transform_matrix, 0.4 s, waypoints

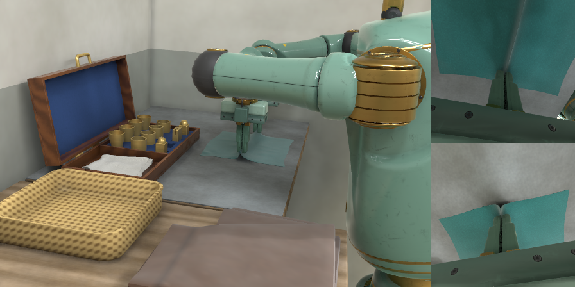R 474 -329 29, 0 1 -100, -99 -12 0, 2. L 450 -126 29, -1 -2 -100, -99 -13 1, 2. Base. Camera 64 1033 411, 35 -89 -29, -92 -38 5
right matrix: 0.122 -0.993 -0.005 0.474 -0.993 -0.122 0.009 -0.329 -0.009 0.004 -1.000 0.029; gripper: 0.002
left matrix: 0.134 -0.991 -0.009 0.450 -0.991 -0.134 -0.016 -0.126 0.015 0.011 -1.000 0.029; gripper: 0.002
base: 0.000 0.000 0.000

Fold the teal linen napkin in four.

right matrix: 0.121 -0.993 -0.003 0.474 -0.993 -0.121 0.008 -0.329 -0.008 0.002 -1.000 0.069; gripper: 0.000
left matrix: 0.121 -0.993 -0.011 0.450 -0.993 -0.121 -0.011 -0.126 0.009 0.012 -1.000 0.069; gripper: 0.000
